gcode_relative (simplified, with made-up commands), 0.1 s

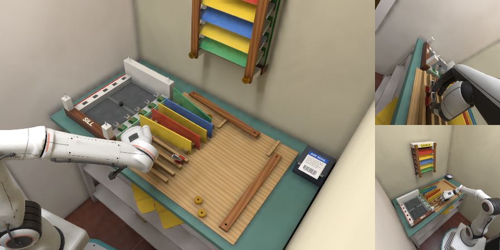R 489 -164 86, 35 -1 -94, 58 79 21, 27, tips 21 42 176, 34 90 178, 9 91 178, -14 57 94, -30 55 84. Base. Camera -129 -638 1034, 64 28 -72, 42 -91 2

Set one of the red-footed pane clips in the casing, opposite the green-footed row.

G91 G1 X0.4 Y0.3 Z-2.4 A0.0 B0.0 C0.0 S21.4
M100 (thumb) -0.2 4.1 0.0
M100 (index) 0.0 -4.0 0.0
M100 (middle) 0.0 -4.0 0.0
